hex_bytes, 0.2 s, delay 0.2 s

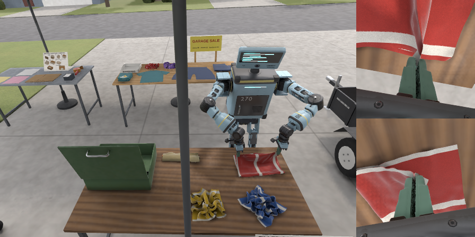R 406 1176 1216, 9 100 0, 3 0 100, 3. L 711 1176 1224, -7 100 0, 5 1 100, 3. Base. Camera 1265, -3 56 83, 100 5 0

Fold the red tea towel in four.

8088658A8808856802FB78058608A67F37AE801FFF800800800
